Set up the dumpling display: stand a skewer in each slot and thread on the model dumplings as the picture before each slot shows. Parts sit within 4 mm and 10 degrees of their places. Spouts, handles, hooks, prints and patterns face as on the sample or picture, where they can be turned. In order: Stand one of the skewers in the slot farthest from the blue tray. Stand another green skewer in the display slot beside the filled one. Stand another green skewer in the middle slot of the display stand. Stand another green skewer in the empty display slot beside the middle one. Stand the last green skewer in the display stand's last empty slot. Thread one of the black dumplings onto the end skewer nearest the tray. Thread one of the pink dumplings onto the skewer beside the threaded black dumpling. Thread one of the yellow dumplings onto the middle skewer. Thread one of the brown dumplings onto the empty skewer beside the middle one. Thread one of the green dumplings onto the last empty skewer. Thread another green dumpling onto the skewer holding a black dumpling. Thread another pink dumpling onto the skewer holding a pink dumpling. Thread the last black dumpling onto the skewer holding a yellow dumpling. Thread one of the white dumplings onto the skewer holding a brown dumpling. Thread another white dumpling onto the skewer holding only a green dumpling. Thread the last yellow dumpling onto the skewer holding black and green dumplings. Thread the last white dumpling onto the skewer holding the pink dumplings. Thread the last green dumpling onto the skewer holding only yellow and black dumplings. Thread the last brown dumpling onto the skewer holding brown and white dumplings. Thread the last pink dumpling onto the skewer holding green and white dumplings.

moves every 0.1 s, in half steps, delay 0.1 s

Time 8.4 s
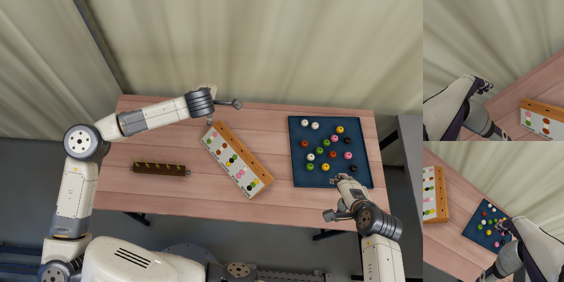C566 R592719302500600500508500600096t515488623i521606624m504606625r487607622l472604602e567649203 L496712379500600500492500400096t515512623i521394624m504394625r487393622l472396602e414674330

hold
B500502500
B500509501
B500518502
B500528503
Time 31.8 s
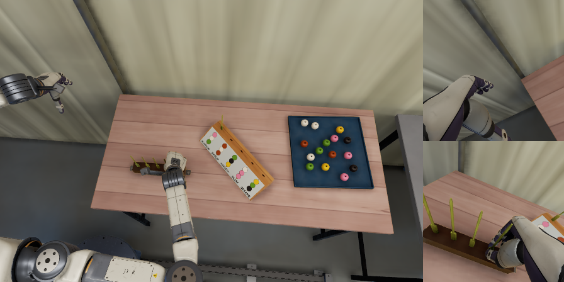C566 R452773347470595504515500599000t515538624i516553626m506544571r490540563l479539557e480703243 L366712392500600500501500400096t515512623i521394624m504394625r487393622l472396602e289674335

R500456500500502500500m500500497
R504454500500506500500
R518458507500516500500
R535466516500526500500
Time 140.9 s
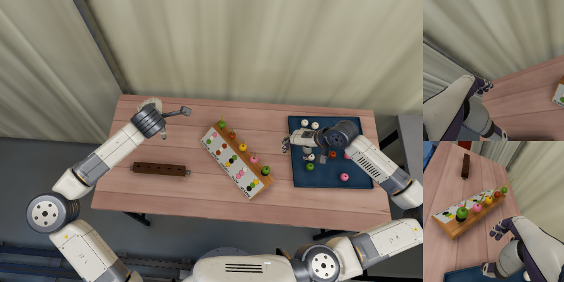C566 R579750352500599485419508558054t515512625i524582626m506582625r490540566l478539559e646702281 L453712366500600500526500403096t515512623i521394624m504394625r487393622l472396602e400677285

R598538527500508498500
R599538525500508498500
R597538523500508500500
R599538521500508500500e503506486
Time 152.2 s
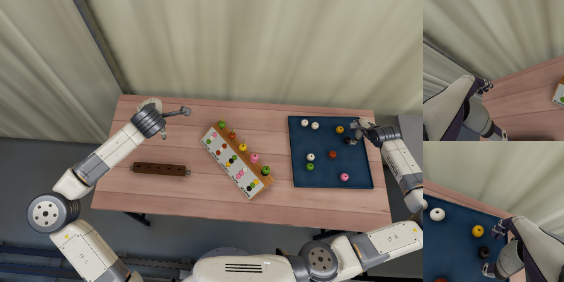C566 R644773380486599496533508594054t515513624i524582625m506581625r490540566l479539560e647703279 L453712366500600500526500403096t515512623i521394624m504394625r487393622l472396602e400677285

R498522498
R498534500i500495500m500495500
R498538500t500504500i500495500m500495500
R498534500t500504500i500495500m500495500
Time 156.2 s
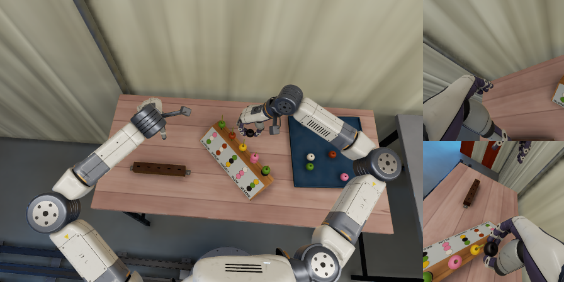C566 R528731365505599486404509526025t515526624i524565626m507565625r490543556l478542551e615699324 L453712366500600500526500403096t515512623i521394624m504394625r487393622l472396602e400677285

R490496499
hold
R502500500500500500500
R500500500
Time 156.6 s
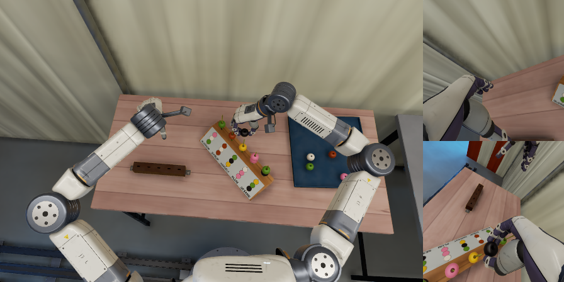C566 R526730365505599486403508524025t515526624i524565626m507565625r490543556l478542551e614699325 L453712366500600500526500403096t515512623i521394624m504394625r487393622l472396602e400677285

hold
R502508498
R506520496
R506526496
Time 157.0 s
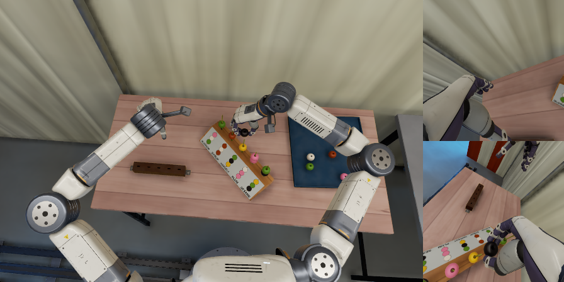C566 R526731364505599486403508524025t515526624i524565626m507565625r490543556l478542551e614700324 L453712366500600500526500403096t515512623i521394624m504394625r487393622l472396602e400677285

R504526498
R502526498
R500526500
R500524500
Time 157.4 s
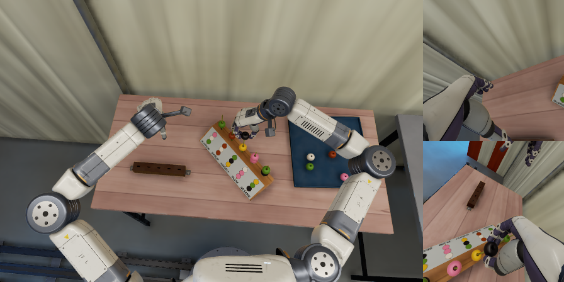C566 R527737364505599486403508524025t515526624i524565626m507565625r490543556l478542551e615702323 L453712366500600500526500403096t515512623i521394624m504394625r487393622l472396602e400677285

R500524500
R500532500
R500544500
R500554498
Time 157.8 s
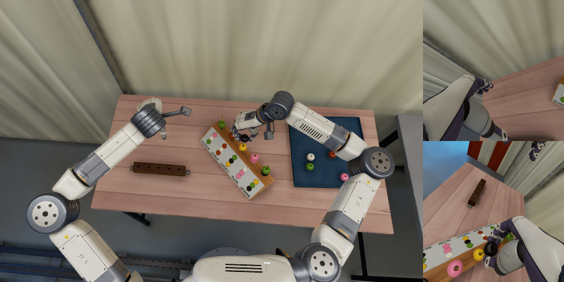C566 R527743364505599486403508523025t515526624i524565626m507565625r490543556l478542551e616705323 L453712366500600500526500403096t515512623i521394624m504394625r487393622l472396602e400677285

R498558498
R498548500e502508498
R498534500m499496500e502506498
R500518500
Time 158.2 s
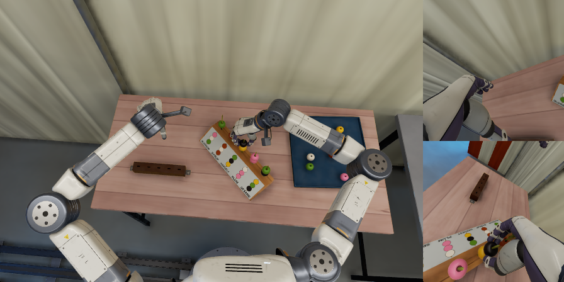C566 R527754364505599486403509523025t515526624i524565626m507565625r490543556l478542551e616708323 L453712366500600500526500403096t515512623i521394624m504394625r487393622l472396602e400677285

hold
hold
hold
R500502500500502500500t500507499i499496499m500497499
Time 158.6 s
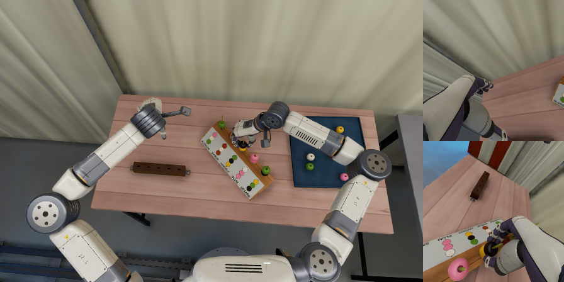C566 R527755364505599486403508524025t515526624i524565626m506565626r490543556l478542551e616708323 L453712366500600500526500403096t515512623i521394624m504394625r487393622l472396602e400677285

R500502500500504500500t500502500i500499500m500499500
R500502500500506500500t500499500i500501500m500501500
R500498500500506500500t500497500i500504500m500504500
R500482500500504500500t500495500i500507500m500507500
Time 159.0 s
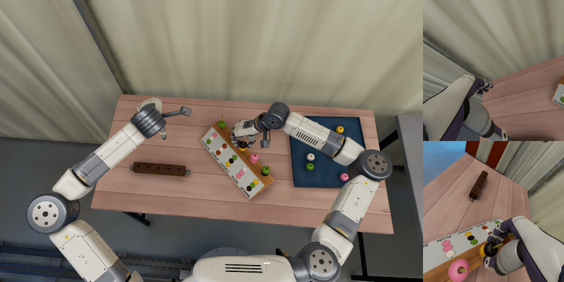C566 R527755364505599486404508527028t515524625i524567626m506566626r490543556l478542551e617708322 L453712366500600500526500403096t515512623i521394624m504394625r487393622l472396602e400677285

R500464502500506500500t500485499i500516499m500517499r500498503l501498503
R506446506500516500500t500489500i500513500m500514500r500498506l500498505
R517440513500528500500i500508500m500509500r500499504l500499504
R537454523500532500500t500499500m500502500r500500503l500499502
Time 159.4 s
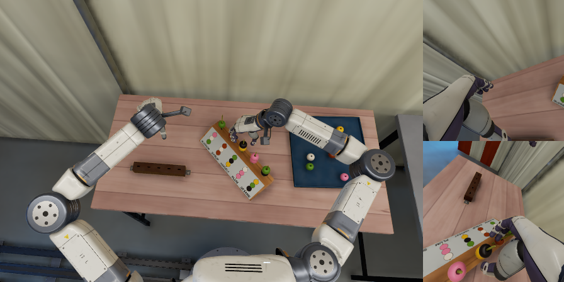C566 R528746365503599486408508538055t515512625i524581626m506582626r490541561l478540555e618705321 L453712366500600500526500403096t515512623i521394624m504394625r487393622l472396602e400677285

R558476530500534500500r500500502l500500502
R580506529498530500500e545492461
R597526525498524500500r500500502
R603540515500518500500r500500502l501500502
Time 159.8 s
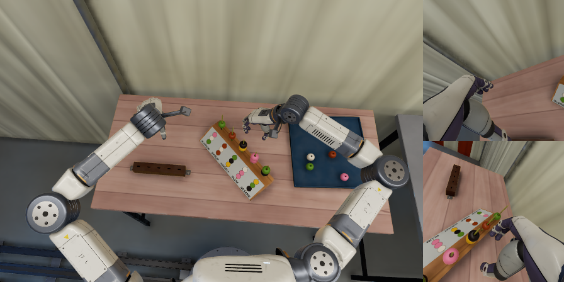C566 R543745371500599485418509556054t515512624i524581626m506582626r490541563l478540557e627703314 L453712366500600500526500403096t515512623i521394624m504394625r487393622l472396602e400677285

R602548505500514500500r500500502
R600550497500512500500r500500502
R601552491500510498500r500500502l500500501
R601552485500508498500l500500501
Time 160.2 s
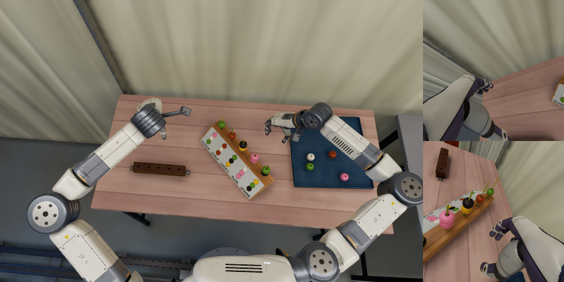C566 R565755371498599485423509564054t515512624i524581626m506582626r490541565l479539559e637706301 L453712366500600500526500403096t515512623i521394624m504394625r487393622l472396602e400677285

R600550481500506500500
R598548477500506500500
R598548473
R592546470500504500500
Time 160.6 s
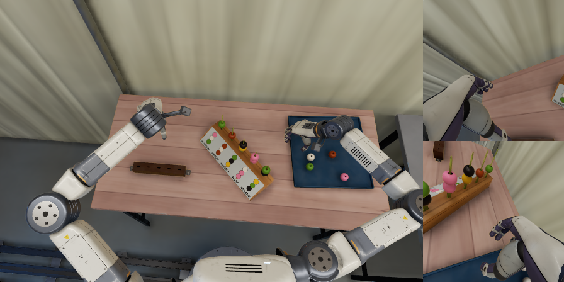C566 R585766366498599485426509567054t515512624i524581626m506582626r490541566l479539559e644705287 L453712366500600500526500403096t515512623i521394624m504394625r487393622l472396602e400677285

R584542472500504500500
R564532478
R545522485500502498500
R520510493
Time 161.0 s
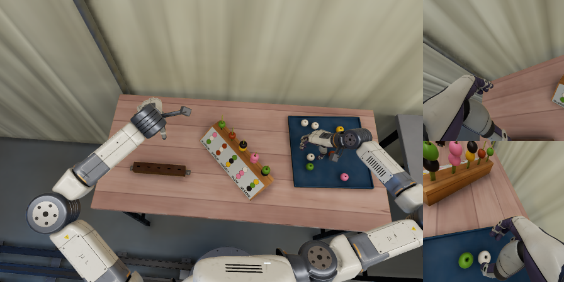C566 R599772361498599485428509568054t515512624i524581626m506582626r490541566l479539559e647703279 L453712366500600500526500403096t515512623i521394624m504394625r487393622l472396602e400677285

hold
R500500500500500500500
hold
R500502500t500505500i500495500m500494500
R500512500
R500522500t500505500i500495500
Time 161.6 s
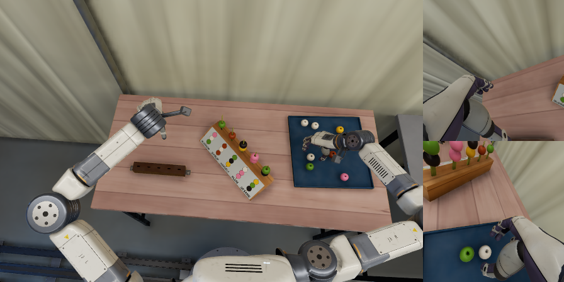C566 R600773361498599485428509569050t515514624i524579626m506579626r490541566l479539559e647703279 L453712366500600500526500403096t515512623i521394624m504394625r487393622l472396602e400677285

R500532502t500504500i500494500m501494500
R500536504t500504500i500494500m501494500
R500532502t500504500i500494500m500494500
R502526500t500504500i500494500m500494500
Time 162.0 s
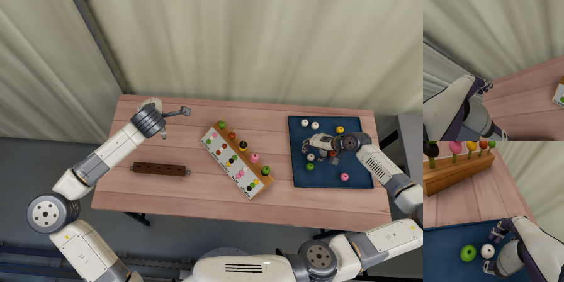C566 R600780361498599485428509569038t515519624i524572626m507571626r490541566l479539559e646704281 L453712366500600500526500403096t515512623i521394624m504394625r487393622l472396602e400677285

R500514500t500504500i500494500m500494500
Rt500504500i500494500m500494500
R500500500t500505500i500494500m500494500
Rt500502500i500494500m500497500
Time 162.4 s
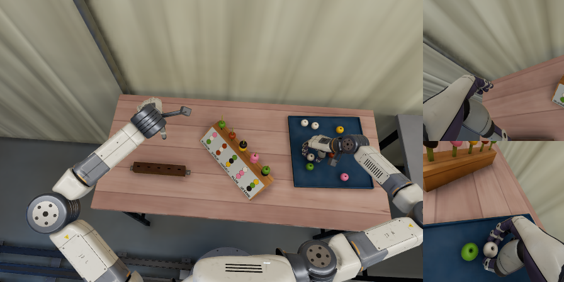C566 R600782361498599485428509569027t515523625i524565626m506565626r490541566l479539559e646704282 L453712366500600500526500403096t515512623i521394624m504394625r487393622l472396602e400677285

R500498500i500498499m500498499
R500486500500498500500t500507498i499497498m500497498r500500499l500500499
R496470502500496500500t501512497i499496498m500495497r500500497l500500497
R478456505500490500500i499496499m500496498l501500497
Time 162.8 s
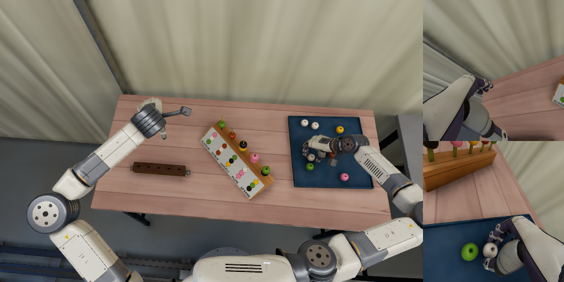C566 R601780361498599485427509568025t515523625i524563625m507564625r490541566l478539559e646704281 L453712366500600500526500403096t515512623i521394624m504394625r487393622l472396602e400677285

R455450509500486500500m499495498r500500497
R433446514500482500500t500509498r500500497l501501498
R419444517500482500500i499495499l501500498
R411446518500484500500r500500497l500500498e481504551
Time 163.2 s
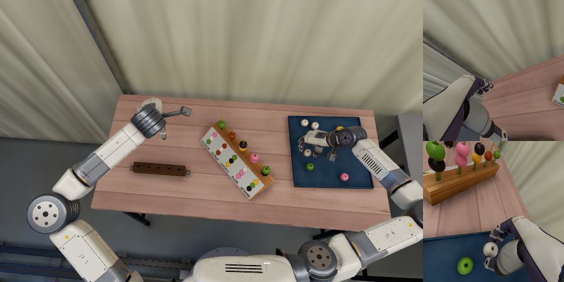C566 R590770363500599485420509560024t515524624i524563625m506564625r490541562l479540556e644705287 L453712366500600500526500403096t515512623i521394624m504394625r487393622l472396602e400677285

R407448518500484500500r500500497l500500498e474502558
R407448518500484500500e470500560
R409450518500486502500r500501497l500501498e466500562
R407450518500486502500
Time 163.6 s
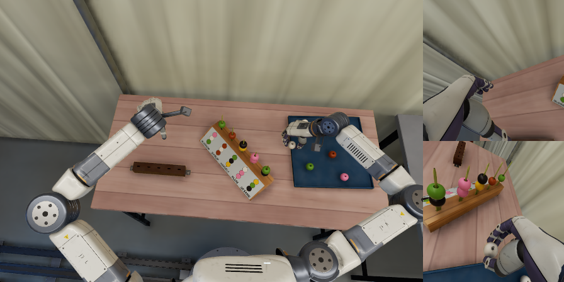C566 R571759367501599485414509550024t515524624i524563626m506564625r491540559l479540553e638705299 L453712366500600500526500403096t515512623i521394624m504394625r487393622l472396602e400677285

R407452518500486500500
R407452518500486500500m500495499r499501499l500501499
R407452518500488500500
R405450518500486500500
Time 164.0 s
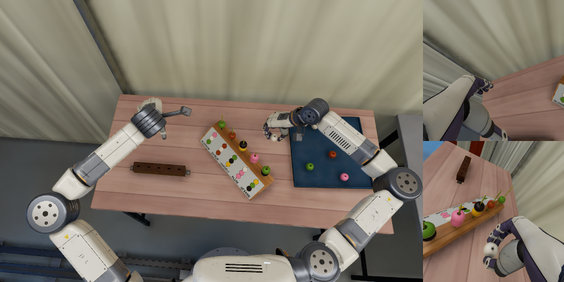C566 R551749371503599485409509542024t515524624i524563626m506564626r490542557l478541552e627705313 L453712366500600500526500403096t515512623i521394624m504394625r487393622l472396602e400677285

R407452518500486500500r500501499e436482564
R406450520500486500500e430480559
R409452518500486500500e426480555
R411454516500486502500e425480549 Le500504502
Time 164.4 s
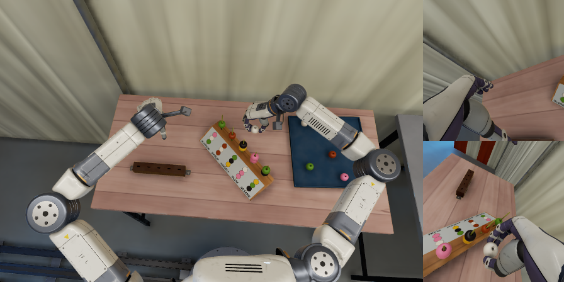C566 R532738375505599485406509532024t515524624i524563626m506564626r490543556l478542551e613701326 L453712366500600500526500403096t515512623i521394624m504394625r487393622l472396602e400676285

R421460515502488502500
R441472512502490500500
R459478507500492500500
R482490503
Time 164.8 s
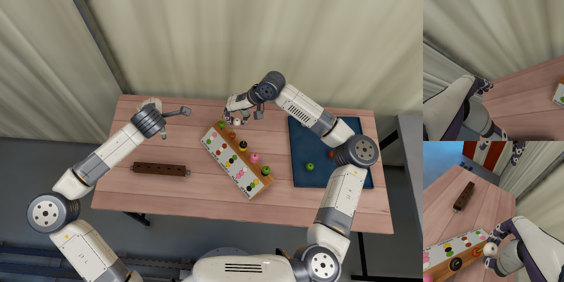C566 R517731377505599486403509524024t515524624i524563626m506564626r490543556l478542551e600698332 L453712366500600500526500403096t515512623i521394624m504394625r487393622l472396602e400677285

R494496502
hold
hold
R504512498
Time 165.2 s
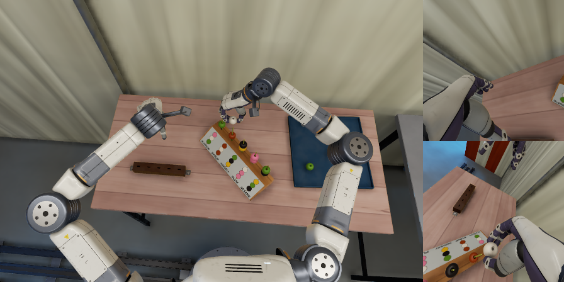C566 R515730378505599486403508523024t515524624i524563626m506564626r490543556l478542551e600698333 L453712366500600500526500403096t515512623i521394624m504394625r487393622l472396602e400677285

R506524494
R504528494
R502528498
R500526500
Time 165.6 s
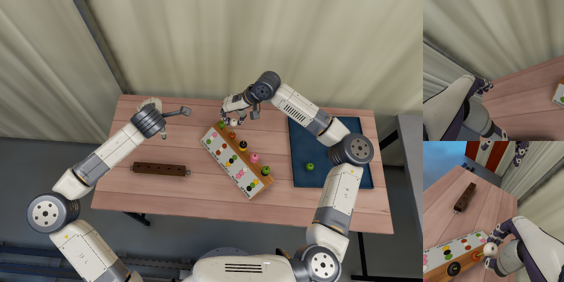C566 R516734377505599486403508523024t515524624i524563626m506564626r490543556l478542551e601700332 L453712366500600500526500403096t515512623i521394624m504394625r487393622l472396602e400677285

R500524500
R500524500
R500528500
R500538500e504508498
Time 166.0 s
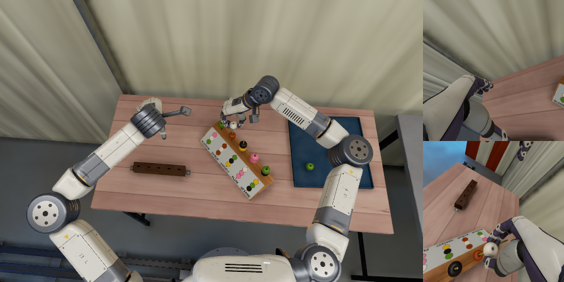C566 R516740377505599486403508523024t515524624i524563626m506564626r490543556l478542551e602703332 L453712366500600500526500403096t515512623i521394624m504394625r487393622l472396602e400677285

R500550500
R500554500
R498554498
R500542498
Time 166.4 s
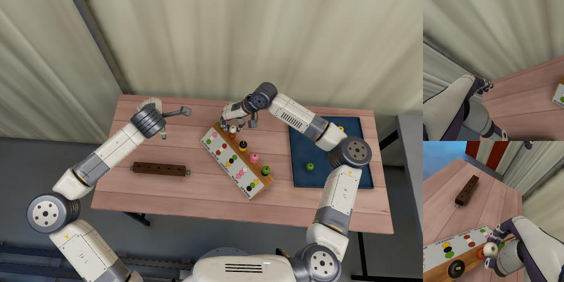C566 R516750377505599486403509523024t515524624i524563626m506564626r490543556l478542551e602707331 L453712366500600500526500403096t515512623i521394624m504394625r487393622l472396602e400677285

R500528500
R500514500
hold
hold
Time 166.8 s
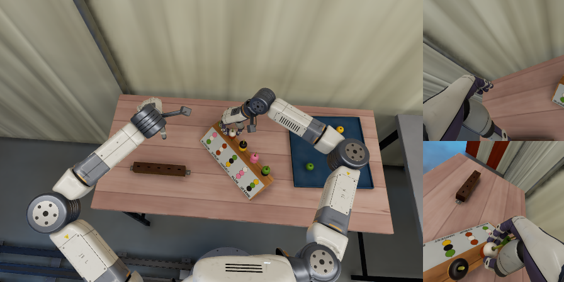C566 R516755377505599486403508523024t515524624i524563626m506564626r490543556l478542551e602708331 L453712366500600500526500403096t515512623i521394624m504394625r487393622l472396602e400677285

hold
R500500500500502500500t500505499i500497499m500497499
R500500500500504500500t500501500i500499500m500499500
R500500500500506500500t500498500i500502500m500502500
R500498500500506500500t500496500i500505500m500505500
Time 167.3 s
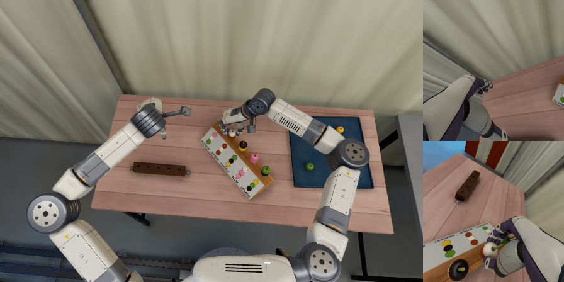C566 R516755377505599486404508525026t515523624i524563626m506564626r490543556l478542551e603708331 L453712366500600500526500403096t515512623i521394624m504394625r487393622l472396602e400677285

R500484500500504500500t500490500i500515500m500514500r500499502l500499502
R502468500500506500500t500486500i500517500m500517500r500497503l500499504
R508454505500516500500t500493500m500513499r500498506l500499503
R517452509500526500500i500505499m500505499r500499504l501499505
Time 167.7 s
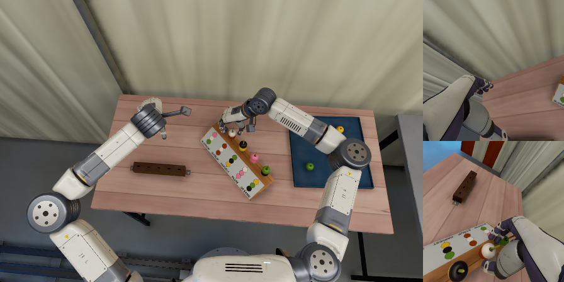C566 R516751377504599486405508530052t515512624i524579626m506579626r490541559l478541554e604706331 L453712366500600500526500403096t515512623i521394624m504394625r487393622l472396602e400677285

R531460518500534500500r500500503
R545476523500538500500r500500502l501499504e533478482
R558490526500538500500r500500502e538484476
R568502527500538500500r500500502e542494475
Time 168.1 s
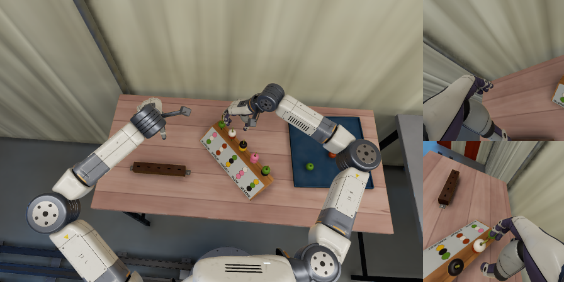C566 R523744381501599485415508552054t515512624i524581625m506581625r490540563l479539558e611702327 L453712366500600500526500403096t515512623i521394624m504394625r487393622l472396602e400677285

R576512527500538500500r500500502l500500501e544500469
R580516527500536500500r500500502
R588524526500536500500
R589528524500536500500
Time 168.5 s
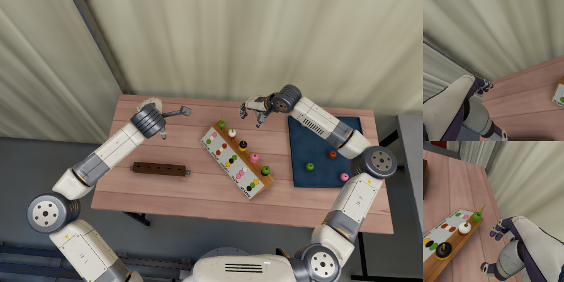C566 R539746386496599485432508573054t515512624i524581625m506581625r490540565l479539560e620702320 L453712366500600500526500403096t515512623i521394624m504394625r487393622l472396602e400677285

R593532522500538498500
R595534522500538498500
R595534520500538500500
R597536519500538500500e535500462
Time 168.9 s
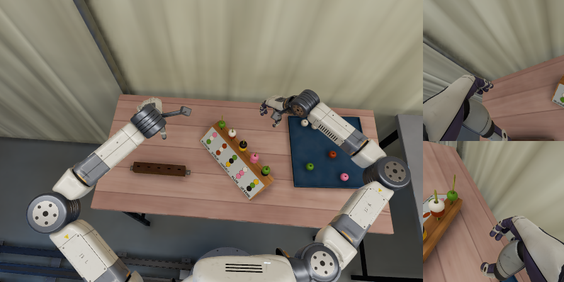C566 R559753391493599487454509589054t515512624i524581625m506581625r490540566l479539560e628704312 L453712366500600500526500403096t515512623i521394624m504394625r487393622l472396602e400677285

R597538517500538500500
R597536515500536498500
R599538513500536498500
R597536513500538500500
